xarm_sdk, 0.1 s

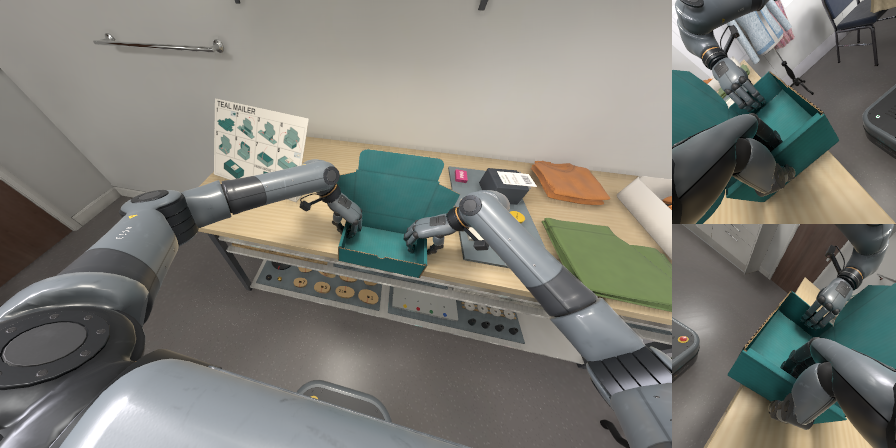R 564 -140 840, 0 -4 -100, 7 100 -4, 30, tips 17 23 123, 26 70 125, 6 70 124, -15 70 121. L 574 96 841, 0 4 -100, 8 100 4, 3, tips 17 -37 122, 24 -57 124, 6 -57 124, -13 -56 120. Base. Camera 126 18 1408, 63 16 -76, 24 -97 0
right.set_servo_cartesian([563.7, -140.1, 840.1, -177.8, -0.1, 176.0])
right.set_gripper_position(269)
right.move_thumb(17.0, 23.0, 123.3)
right.move_index(25.6, 69.9, 124.8)
right.move_middle(5.6, 69.8, 124.2)
right.move_ring(-14.7, 70.3, 121.1)
left.set_servo_cartesian([574.1, 96.0, 840.5, 177.9, -0.2, 175.6])
left.set_gripper_position(26)
left.move_thumb(17.4, -37.4, 122.4)
left.move_index(24.4, -57.0, 124.3)
left.move_middle(5.6, -56.6, 124.1)
left.move_ring(-13.4, -56.0, 120.0)
base.move(0.0, 0.0, 0.0)

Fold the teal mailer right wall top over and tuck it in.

right.set_servo_cartesian([559.2, -143.5, 878.1, -178.2, 0.1, 175.5])
right.set_gripper_position(268)
right.move_thumb(17.2, 23.2, 123.1)
right.move_index(25.3, 70.3, 123.9)
right.move_middle(5.6, 69.9, 124.0)
right.move_ring(-14.9, 70.5, 121.1)
left.set_servo_cartesian([574.1, 96.0, 839.9, 177.9, -0.1, 175.4])
left.set_gripper_position(0)
left.move_thumb(23.6, -74.7, 101.5)
left.move_index(22.4, -32.9, 112.2)
left.move_middle(5.6, -47.4, 119.7)
left.move_ring(-13.4, -53.6, 119.0)
